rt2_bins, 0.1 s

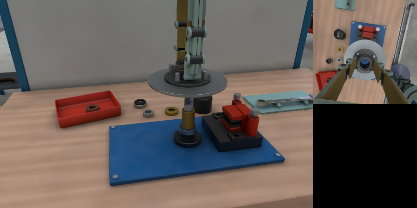R 651 -452 209, 0 1 -100, -100 0 0, 56. Camera 144 -305 372, 89 -14 -44, -16 -99 -3

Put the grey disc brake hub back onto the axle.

0 128 127 126 128 128 128 187
